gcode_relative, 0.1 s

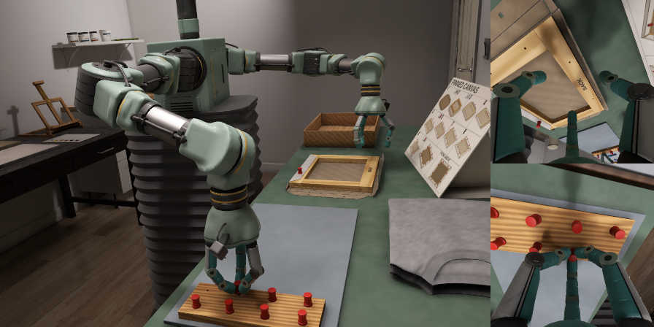R 284 -685 44, 0 0 -100, -87 50 0, 7, tips 0 -11 146, 10 6 146, -10 6 146. L 572 37 92, -3 -17 -99, 98 -18 0, 91, tips 0 54 147, 46 -26 147, -46 -26 147. Base. Camera 440 -1264 441, -20 93 -29, 98 19 -8

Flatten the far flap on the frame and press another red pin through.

T1 G91 G1 X4.1 Y8.9 Z12.3 A0.0 B0.0 C0.0 S0.0
T2 G91 G1 X0.0 Y0.0 Z-6.5 A0.0 B0.0 C0.0 S91.1
